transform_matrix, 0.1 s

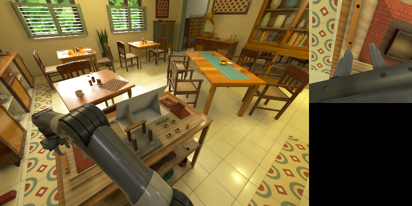R 600 265 138, 3 7 -100, 56 -83 -4, 36. Base. Camera 12 102 719, 65 -48 -59, -59 -80 0
matrix: 0.831 0.556 0.031 0.600 0.553 -0.830 0.069 0.265 0.064 -0.040 -0.997 0.138; gripper: 0.036
base: 0.000 0.000 0.000

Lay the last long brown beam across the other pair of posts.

matrix: 0.912 0.410 0.023 0.607 0.409 -0.911 0.042 0.276 0.038 -0.029 -0.999 0.121
